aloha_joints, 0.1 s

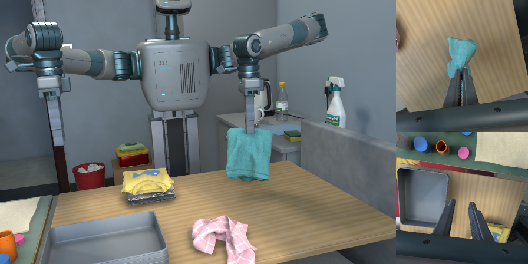R joints 103 47 -96 74 97 -96 -66, 693 -411 262, 0 0 -100, -100 -5 0, 30. L joints 107 32 -105 103 102 -81 148, 599 145 211, 1 0 -100, -98 17 -1, 4. Torso joints 679. Base. Camera 1679 -246 478, -95 20 -23, 21 98 -5
[1.867, 0.564, -1.836, 1.793, 1.784, -1.415, 2.576, 0.03, 1.800, 0.829, -1.667, 1.298, 1.701, -1.682, -1.154, 0.24, 0.679, 0.000, 0.000, 0.000]

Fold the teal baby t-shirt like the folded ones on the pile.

[1.867, 0.563, -1.836, 1.793, 1.784, -1.415, 2.574, 0.00, 1.800, 0.828, -1.667, 1.298, 1.701, -1.682, -1.154, 0.24, 0.679, 0.000, 0.000, 0.000]
